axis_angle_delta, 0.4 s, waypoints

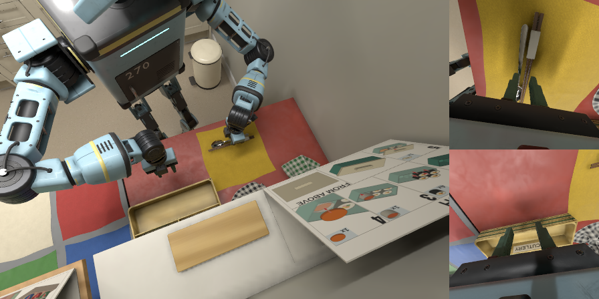R 395 -193 136, 16 -6 -99, 34 94 0, 46. L 435 116 46, -1 -5 -100, 91 -41 1, 22. Base. Camera 666 -180 964, -22 24 -94, 66 75 4

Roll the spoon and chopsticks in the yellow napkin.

right position: 0.0 0.0 0.0
left position: 0.0 0.0 0.9; rotation: 0.98 0.14 0.10 0.1
base: 0.0 0.0 0.0
